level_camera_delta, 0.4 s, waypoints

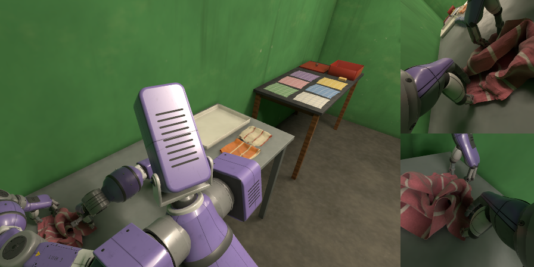R -410 847 588, 1 100 -1, -76 1 65, 32, tips 15 23 124, 21 71 125, 4 70 125, -12 70 122. L -583 846 611, -8 99 11, -68 3 -74, 31, tips 15 -22 125, 21 -69 126, 4 -69 125, -12 -70 122. Base. Camera 1702, 3 56 83, 100 -5 0

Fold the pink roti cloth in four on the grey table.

R501504500499500499490t500505500i500494500m500494500r500492500 L500504500500500500485t500492500i500511500m500508500r500508500 B500500500
